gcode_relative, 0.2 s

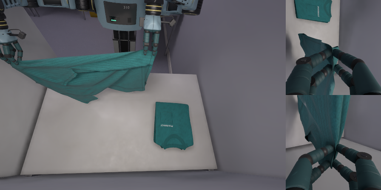R 544 -459 506, 53 0 -84, 84 0 53, 1, tips 19 -6 130, 19 11 131, -19 3 131, -19 -14 129. L 542 149 611, 53 0 -85, 85 0 53, 0, tips 19 4 132, 19 -11 132, -19 -9 132, -19 7 132. Base. Camera 963 75 1056, -43 9 -90, 1 100 9

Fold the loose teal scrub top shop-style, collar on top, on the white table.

T1 G91 G1 X10.3 Y0.0 Z18.0 A-0.1 B-3.2 C0.3 S0.0
T2 G91 G1 X11.1 Y0.5 Z18.2 A0.0 B-3.3 C0.0 S0.0
